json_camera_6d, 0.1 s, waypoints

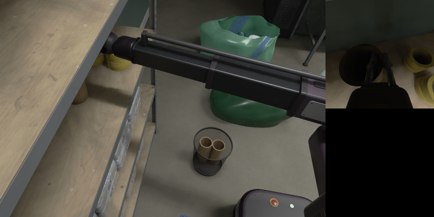R -342 -210 924, -85 0 52, 36 -72 59, 11. Camera 1743, 2 -63 -77
{"arm": {"position": [-0.342, -0.210, 0.924], "rotation": [-0.372, -0.696, -0.614, 0.363, -0.718, 0.594], "gripper": 0.011}}

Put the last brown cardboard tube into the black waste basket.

{"arm": {"position": [-0.325, -0.222, 0.900], "rotation": [-0.244, -0.689, -0.682, 0.363, -0.717, 0.595], "gripper": 0.000}}
